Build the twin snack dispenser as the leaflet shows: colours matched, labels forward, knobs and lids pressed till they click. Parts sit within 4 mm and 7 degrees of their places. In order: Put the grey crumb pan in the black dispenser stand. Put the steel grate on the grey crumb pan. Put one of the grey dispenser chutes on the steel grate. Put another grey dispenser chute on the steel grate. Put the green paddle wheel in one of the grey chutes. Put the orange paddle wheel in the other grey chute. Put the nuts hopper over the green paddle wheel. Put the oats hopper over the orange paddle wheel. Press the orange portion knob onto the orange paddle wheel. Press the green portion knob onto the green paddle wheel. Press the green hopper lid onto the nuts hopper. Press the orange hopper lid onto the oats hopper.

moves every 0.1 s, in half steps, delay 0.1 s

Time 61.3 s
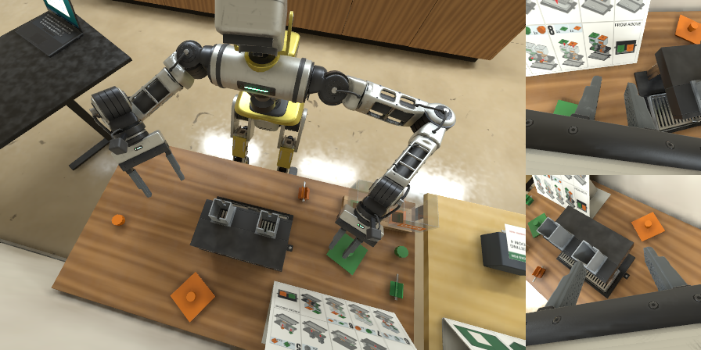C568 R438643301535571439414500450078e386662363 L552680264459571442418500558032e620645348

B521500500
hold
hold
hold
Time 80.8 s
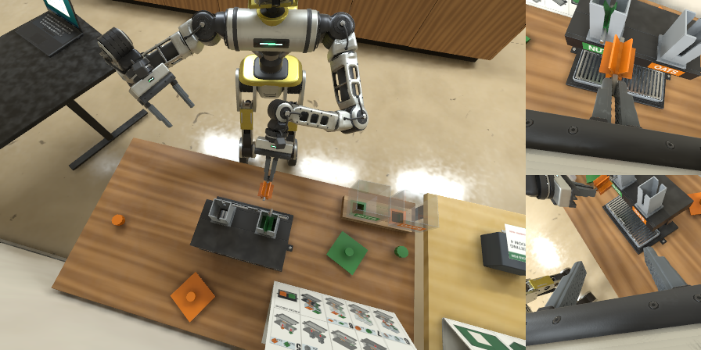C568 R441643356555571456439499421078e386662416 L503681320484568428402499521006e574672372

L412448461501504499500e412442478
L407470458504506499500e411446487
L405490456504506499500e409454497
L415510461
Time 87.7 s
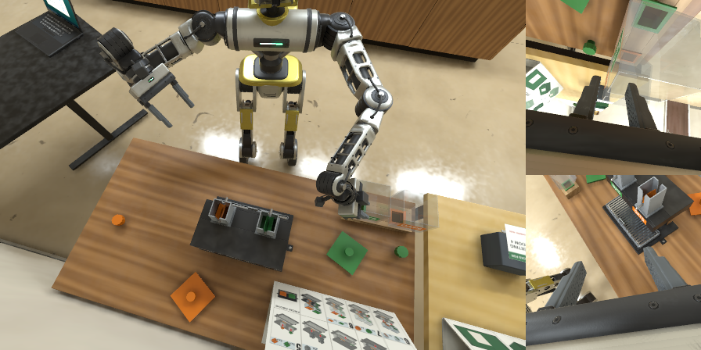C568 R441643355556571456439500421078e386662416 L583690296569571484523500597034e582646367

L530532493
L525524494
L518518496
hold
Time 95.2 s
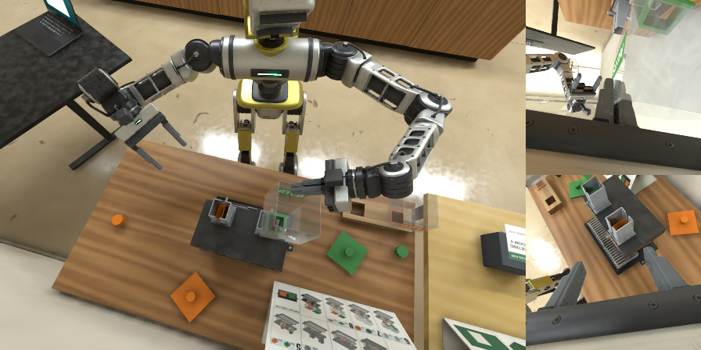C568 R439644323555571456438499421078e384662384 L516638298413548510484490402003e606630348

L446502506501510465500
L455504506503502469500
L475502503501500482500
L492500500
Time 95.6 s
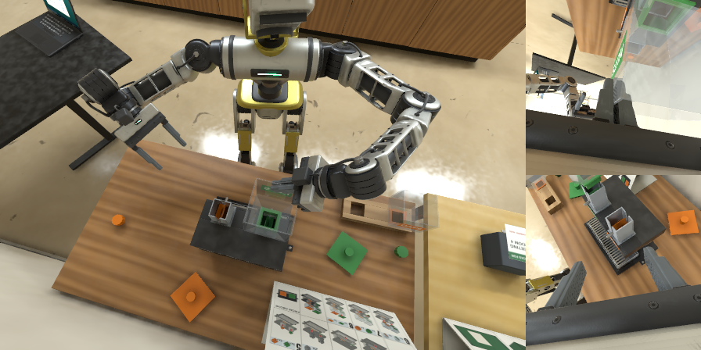C568 R439644323555571456438500421078e384662384 L506639299428567518474497404003e591621341

hold
hold
hold
hold
hold
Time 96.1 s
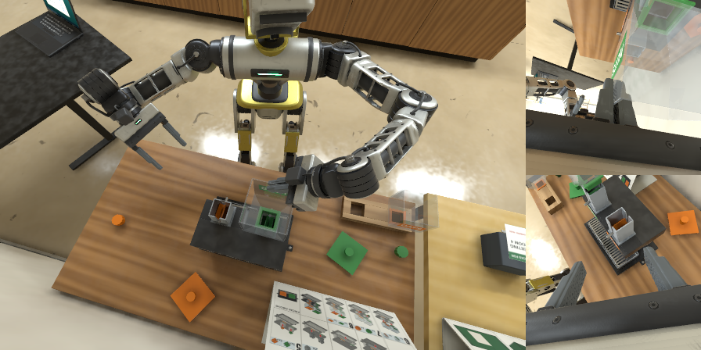C568 R439643323555571456438500421078e384662384 L503639300432571518474499404003e589620340

L500498503
hold
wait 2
L501500499
L501502496500500500500
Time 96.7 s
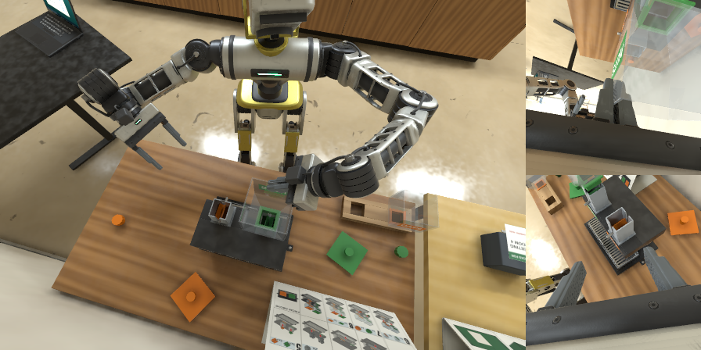C568 R439644323555571456438500421078e384662384 L503639300432571518474499404003e589620340

L500510497
L500518500
L500522500
L500522500e506504500
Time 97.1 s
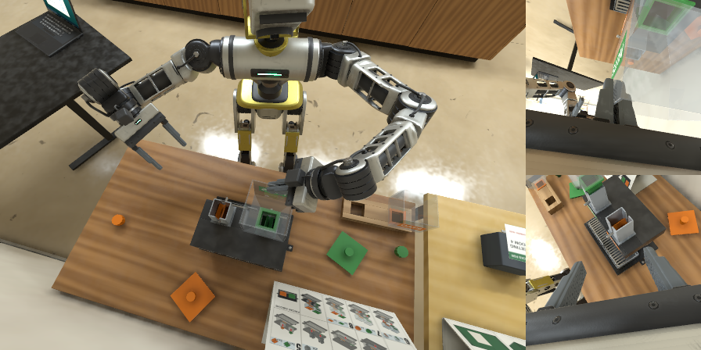C568 R439644323555571456438500421078e384662384 L503641300432571518474500404003e589621340

L500524500
L501520501
L500514500
L500504500
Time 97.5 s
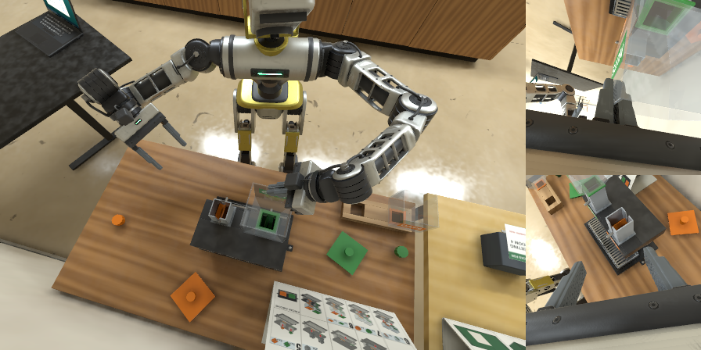C568 R439644323555571456438500421078e384662384 L504646300432571518474500404003e590622340

hold
hold
L500502500501500499521
hold
hold
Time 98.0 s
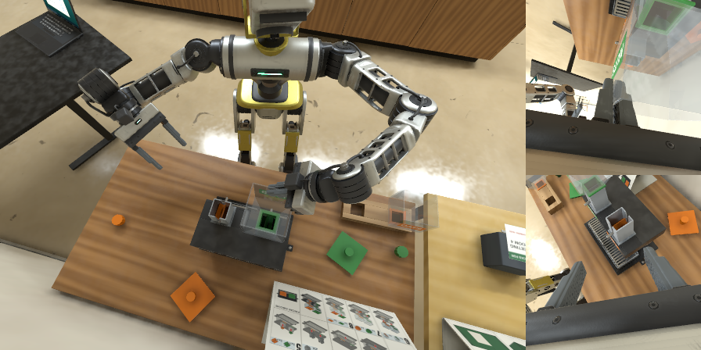C568 R439643323555571456438499421078e384662384 L503647300432571518474499404004e590623340

hold
L507492499
L518480496
L533466490
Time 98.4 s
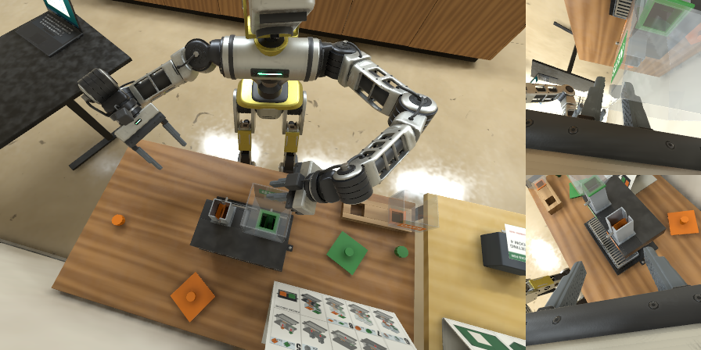C568 R439644323555571456438500421078e384662384 L504646299432571519474500404024e590622340

L544456487
L547452487
L542454489
L530468493
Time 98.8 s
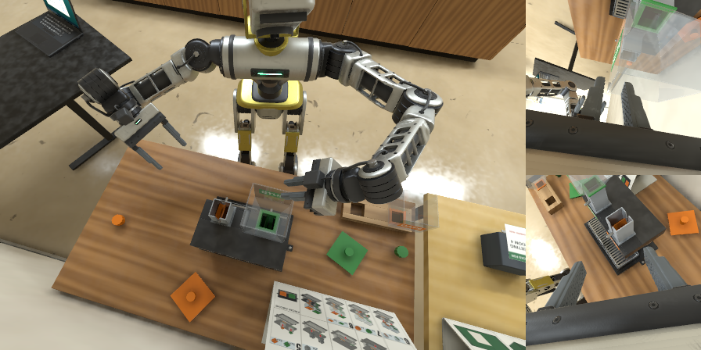C568 R439643323555571456438499421078e384662384 L512638297432571518474500403024e592620342

L514486497
hold
L500500500
hold
L516502499500500497500
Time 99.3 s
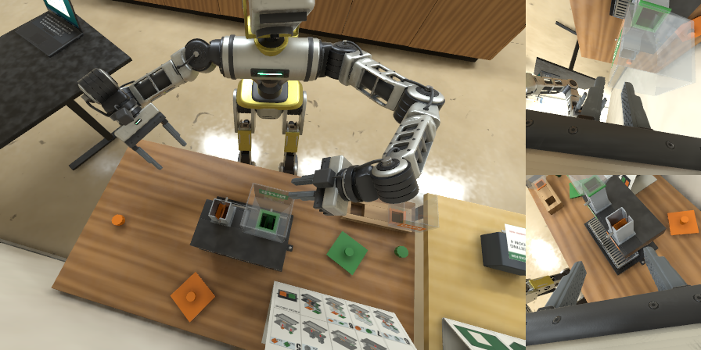C568 R439643323555571456438500421078e384662384 L516633296432571519474500403024e592618342

L547506498497500489500
L578514498494500480500
L598526501491502475500e538488527
L605542503491502469503
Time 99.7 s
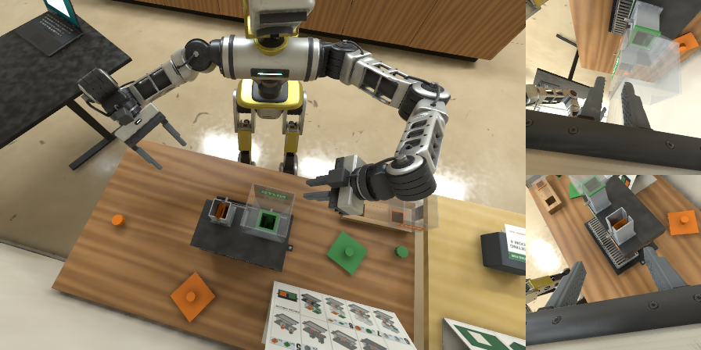C568 R439643323555571456438499421078e384662384 L528636296439578517474500404024e596618344

L605550503491500466500
L602558503490500465500
L599560500489500463500
L598560498489500463505
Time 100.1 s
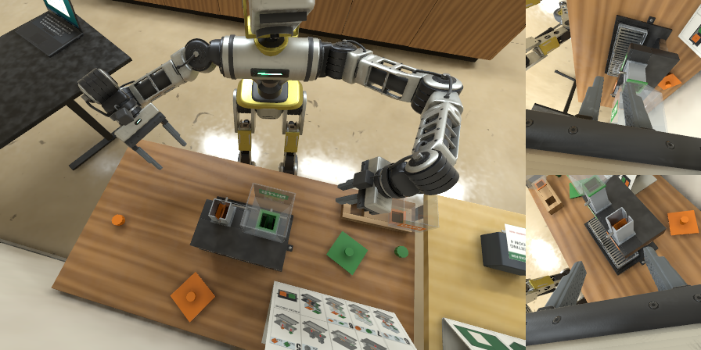C568 R439643323556571456438500421078e384662384 L550647296460591510473499404027e605617350

L595556496489500463500
L593552494490500465500e524500524
L592550493491500463500
L588546491490498462500
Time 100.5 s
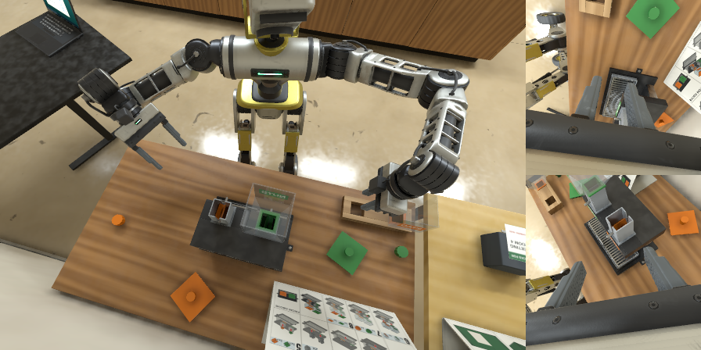C568 R439643323555571456438499421078e384662384 L568657296482598504473499404032e611619356

L586546490490498462500
L585544489490498465503
L582544489491498463500
L578544487491498463500
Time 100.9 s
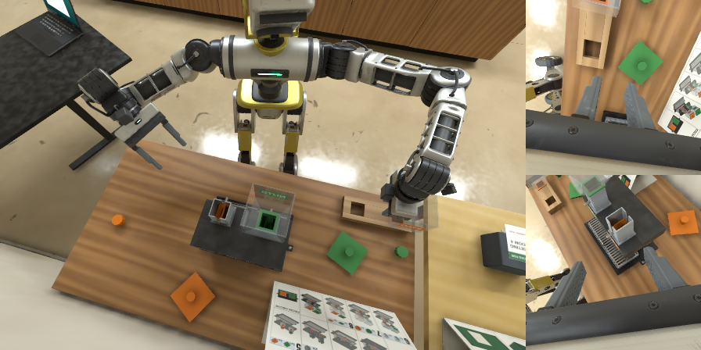C568 R439643323555571456438500421078e384662384 L589668293513599496474499403035e615621359

L576542486491498463500
L576542486491498463500
L574540486491498463500e503508500
L568536486491498466500e501506499
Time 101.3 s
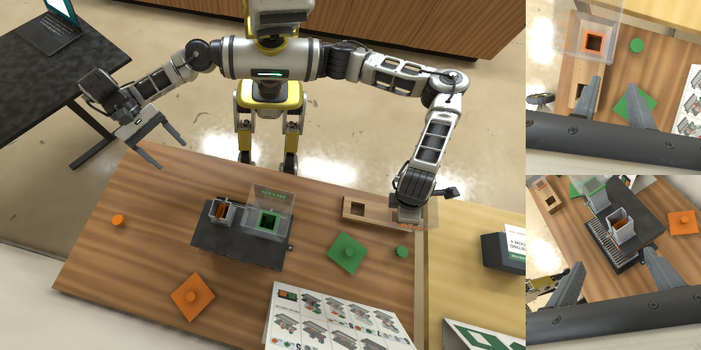C568 R439643323555571456438500421078e384662384 L605678290539592490476500403035e617624360

L555530487491498472500
L537522491494500480500
L518510496496500490500
L504500499
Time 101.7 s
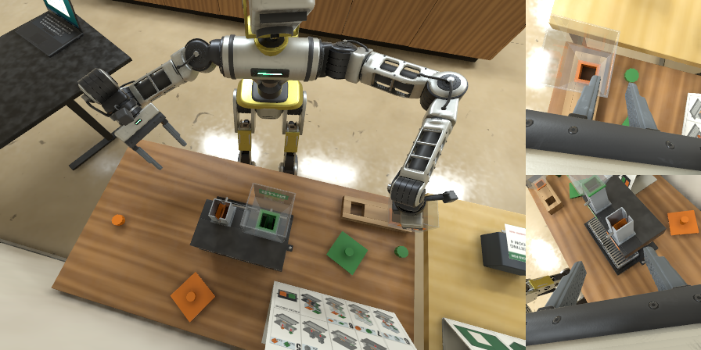C568 R439644323555571456438500421078e384662384 L616683288555583487476500403035e617625359

hold
hold
L513518499501500499500
L525534497
L534544497
